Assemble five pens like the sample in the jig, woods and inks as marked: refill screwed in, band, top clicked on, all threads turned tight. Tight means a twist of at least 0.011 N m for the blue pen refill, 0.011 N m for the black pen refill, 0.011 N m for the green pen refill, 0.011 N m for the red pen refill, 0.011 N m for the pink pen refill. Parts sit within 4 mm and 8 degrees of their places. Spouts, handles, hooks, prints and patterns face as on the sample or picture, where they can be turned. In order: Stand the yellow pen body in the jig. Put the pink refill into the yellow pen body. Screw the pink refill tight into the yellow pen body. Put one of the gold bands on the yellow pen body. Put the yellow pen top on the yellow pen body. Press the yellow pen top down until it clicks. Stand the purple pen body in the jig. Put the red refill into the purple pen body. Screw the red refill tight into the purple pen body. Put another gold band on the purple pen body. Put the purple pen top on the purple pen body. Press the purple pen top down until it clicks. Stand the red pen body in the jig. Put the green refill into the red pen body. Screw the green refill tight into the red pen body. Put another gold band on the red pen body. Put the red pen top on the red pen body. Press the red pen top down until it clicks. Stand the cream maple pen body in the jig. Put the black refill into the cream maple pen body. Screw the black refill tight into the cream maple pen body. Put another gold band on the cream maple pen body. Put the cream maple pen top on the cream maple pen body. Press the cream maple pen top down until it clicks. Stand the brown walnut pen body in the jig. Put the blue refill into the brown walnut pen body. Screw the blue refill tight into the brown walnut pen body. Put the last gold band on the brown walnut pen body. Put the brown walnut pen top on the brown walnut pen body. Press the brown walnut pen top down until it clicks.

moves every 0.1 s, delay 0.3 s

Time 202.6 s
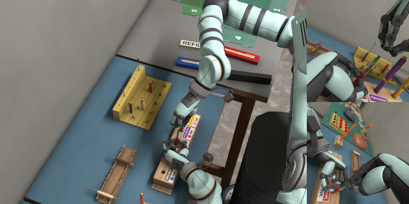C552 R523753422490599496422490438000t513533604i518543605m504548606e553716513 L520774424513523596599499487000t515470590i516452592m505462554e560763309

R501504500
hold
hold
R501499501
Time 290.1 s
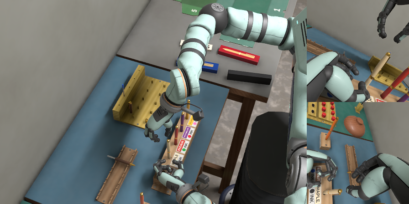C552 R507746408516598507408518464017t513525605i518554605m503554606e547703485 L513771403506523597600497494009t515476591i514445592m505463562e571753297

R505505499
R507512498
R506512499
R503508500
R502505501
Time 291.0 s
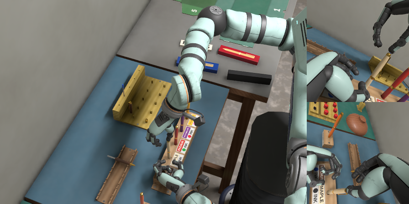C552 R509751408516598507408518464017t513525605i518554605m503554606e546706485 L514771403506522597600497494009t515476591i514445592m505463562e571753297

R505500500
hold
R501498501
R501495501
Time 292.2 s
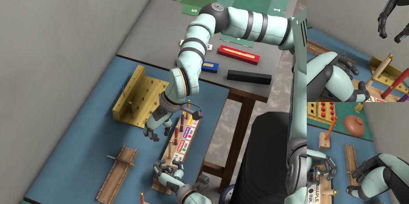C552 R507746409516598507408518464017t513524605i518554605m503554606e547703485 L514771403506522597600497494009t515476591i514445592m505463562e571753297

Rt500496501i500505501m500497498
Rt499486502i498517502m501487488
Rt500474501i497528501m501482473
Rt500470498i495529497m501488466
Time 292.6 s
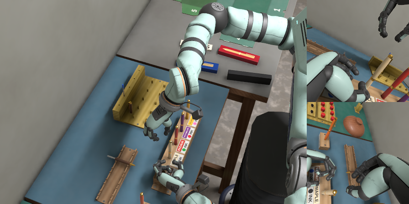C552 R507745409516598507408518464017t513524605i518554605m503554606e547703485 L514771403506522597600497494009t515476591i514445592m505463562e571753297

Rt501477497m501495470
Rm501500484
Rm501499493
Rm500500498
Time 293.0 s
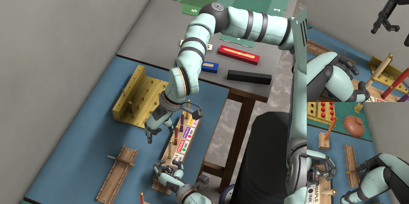C552 R507745409516598507408518464044t512502606i515581607m504537580e547703485 L514771403506522597600497494009t515476591i514445592m505463562e571753297

R500499502t500503501i500497501 L501498501499500500500i500501500
R496500511500499501500t500508501i500492496m500500499 L497495501494502502500t500497499i501503499m500500499
R491500522499497502500t500511498i500488491 L493492502488503504500t500498500i500501500m500500501
R487501530498496502500t500513491i500490488 L489489504483504506500t500498499i500502499m499500500e465450502
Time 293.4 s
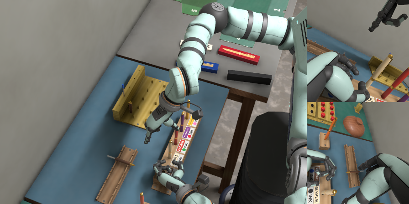C552 R507745409516598507408518464059t513490603i513586605m505536563e547703485 L514771403506522597600497494009t515476591i514445592m505463562e571753297

R484502536498495503500t499511487i500491489 L485487505479505507500t499500500i499500500m500500501
R483502539498494503500t500510489i501491494 L482485503475505509500
R483502539499494503500t500511493i501490497 L481484502472505510500t500501500
R483502538499495503500t501510497i501491499 L480483503471504509500
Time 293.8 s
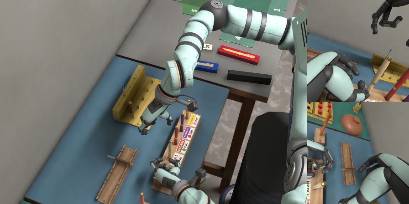C552 R503746417514599506409515460040t513502602i513572598m505537562e547706493 L510769404509538592599501490006t515474590i515447592m505463562e561740297

R483502537499495503500t501510499i501492500 L480484505470503507500
R483502536499495503500t501510500 L481486506470499505500
R484501535498495503500i501495500 L483489507471493502500
R485501534498495502500 L484493507474486498500
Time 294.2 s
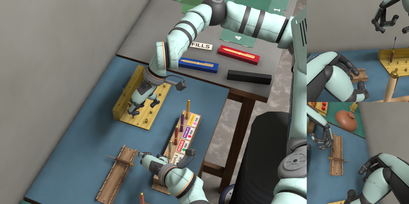C552 R494748434509600504413510452022t513515591i514561592m505536562e550712505 L501765404507572569598508481007t514475590i515447592m505464563e548716304

R485502533499496502500t499495499i500496499 L485497507478479496500
R486502531499496503500t500496500i500499500 L487499507482474495500
R488502528499496503500t500501500 L490501506485471494500e474487552
R490504525499497502500t500502499i500498499m500500499 L491504506488469493500e479487551
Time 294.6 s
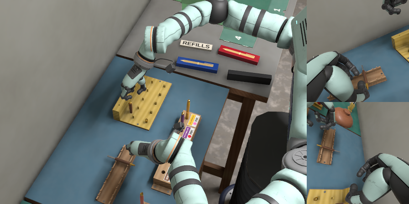C552 R486749449505600502417505445009t514524591i515555592m505536562e553718513 L492762405501595532599503488007t515475590i515447592m505464563e535708317

R491505522499497502500t500501499i500501500m500500501 L492505505490468493500e484488549
R492506518t500500499i500499500m500500501 L493507504491468493500
R494505513500498501500t500503499i500498499m500500499 L493507504492468493500
R498507507t500500501i500500501m500501500 L492509504492468493500
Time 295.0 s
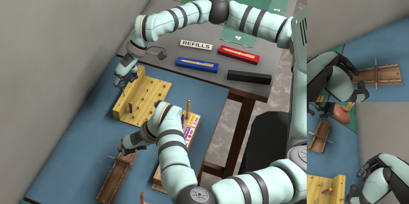C552 R480751461501600501420502440009t514523591i515553591m505536562e556722517 L487764406503600509595494530007t515475590i515447592m505464563e524702337

R500507502t500502500i500498499m500500499 L492511504492468493500
R501505500t501501501i500502501m500500501 L493516503493471494500
R501505500 L493519503494475495500
R501504500 L494520502496485497500
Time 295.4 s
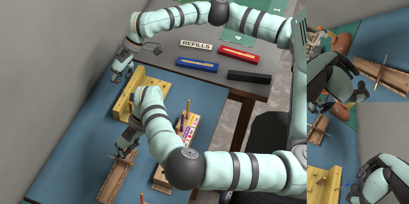C552 R476754468500600500422500438008t514524590i515552591m505536562e556725518 L483768407513599500568492572007t515475590i515447592m505464563e520698358

R501502500 L497518501
L500510499500499500500
L501502499
R502498499 L501499499
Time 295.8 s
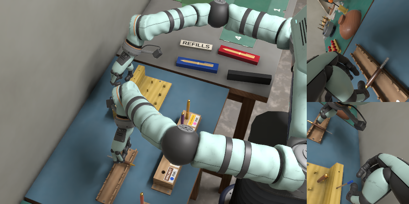C552 R476757468500600500422500438008t515525591i515554592m505536562e556726518 L480776409522598497538495592007t515475590i515447592m505464563e519704374

hold
hold
hold
hold
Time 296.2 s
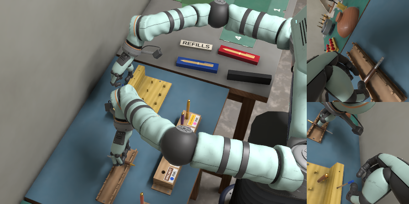C552 R476758468500600500422500438008t515525591i515554592m505536563e557726518 L479779409522598497537495593007t515475590i515447592m505464563e519706375

R501498498 L501498498
hold
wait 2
R500503499 L498505501500501501500
R499507499 L495510502
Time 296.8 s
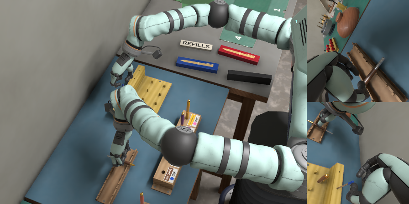C552 R476758468500600500422500438008t515525591i515554592m505536563e556726518 L479779408522598497537495593007t515475590i515447592m505464563e519706375

R500508499 L494511502
R501507499 L495510502
R502504499 L498506501
hold
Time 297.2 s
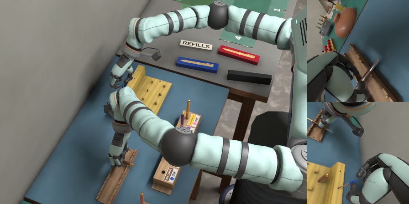C552 R475760467500600500422500438008t515525591i515554592m505536563e556727518 L477782409521598496538495592007t515475590i515447592m505464563e519709376

hold
L501498499
Rt500502500i500497500 Lt500498500i500503500
Rt499505500i500495500 Lt500495500i501505500
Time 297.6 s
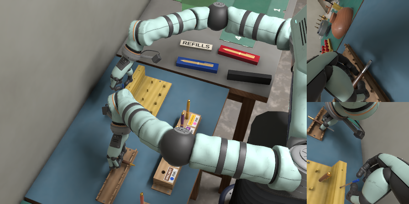C552 R476762467500600500422500438008t515525591i515554592m505536563e556729518 L476785410521598496538495592007t515475590i515447592m505464563e519712378

Ri500495500
Rt500503500i501495500 Li501505500
Rt501502500i501495500 Lt500502500i500501500
Ri501495500 Lt500500499i500502498m500500499
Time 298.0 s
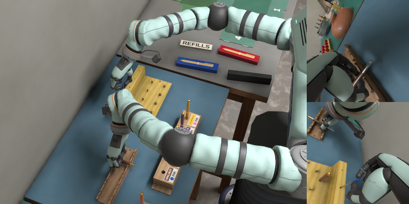C552 R476762467500600500422500438003t515528591i515551592m505536563e556729518 L476785409521598496538495592003t515472590i515450592m505464563e518712378

Rt500503499i500495499 Lt500498498i500503497m500500497
Rt500499499i500499499
Rt500502498i500498498m500500499 Lt500497499i500503499m500500497
Rt501503498i501497498m500500497 Lm500500497
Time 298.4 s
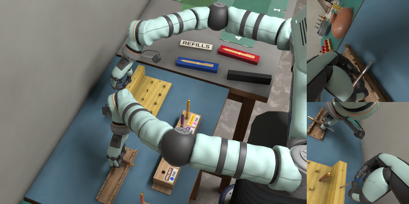C552 R476762467500600500422500438000t515530591i516545592m505536563e556729518 L476785409521598496538495592002t515472590i515452591m505463562e518712378

Rt500503498
Rt500503499m500500497 Lm500500497
Ri500497499m500500497 Li501503499
Lm500500497
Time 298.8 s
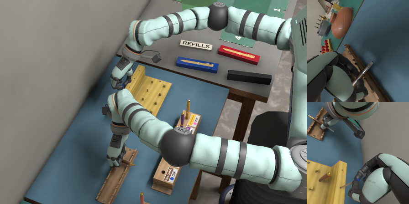C552 R476762467500600500422500438000t515531590i516544591m505537561e556729518 L476785409521598496538495592001t515471590i516453591m506463558e518712378

Rt500503499m500500497 Lt501497499
R501498500 L502497500
R501493500 L502489500
R501488500t501504499i501496498m500501498 L501480499501501500500
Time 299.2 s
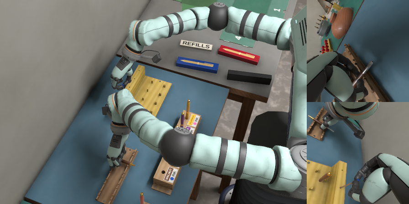C552 R476762467500600500422500438000t515531590i516544592m505537557e556729518 L476785409521598496538495592000t515471590i516453591m506463555e518712378

R502485500 L503471498502505502500
R502485499 L505466497504511504500
R502484499 L508471495507519507500e501482462
R501483499 L510480493510525509500
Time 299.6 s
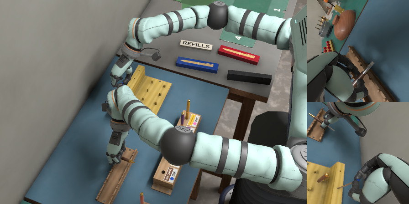C552 R475759468500600500422500438000t515531590i516544592m505537555e556728518 L476779409521598497539494592000t515471590i516453591m506463554e519709377

R501482499 L511486492511528510500
R501481499 L511489492511529511500
R502481496 L511490493512529511500
R504480493 L511490494512528511500
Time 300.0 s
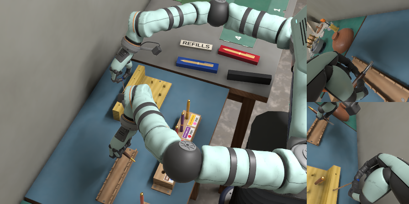C552 R476752467500600500422500438000t515531590i516544592m505538554e556724517 L479769408509600504567491574000t515471590i516453591m506463554e520700360

R505477490500500501500 L511491493512528511500
R506475485 L512491492513528510500
R511480469 L513492492515527510500
R516486453499500501500 L513493491518525510500
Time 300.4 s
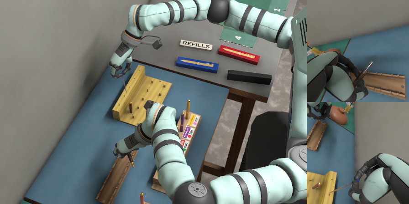C552 R476744465500600500422500438000t515531590i516544592m505538554e555720516 L483765405497598521593495536000t515471590i516453591m506463554e525702337

R518490448 L515494490522523509500
R518492447 L517494490525519507500
R518492447 L519496491529513503500
R518491449499500501500 L521499492531507499500
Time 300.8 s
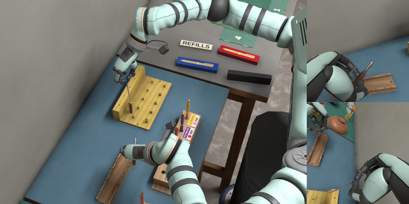C552 R481737450499600500422499438000t515531590i516544592m505538554e553714512 L488761402495589546600507497000t515471590i516453591m506463554e537707315

R517492453 L521503493529502495500
R515492457499500501500 L520505495526498491500
R518493460 L519505496527495489500
R525494462 L519504495529493489500
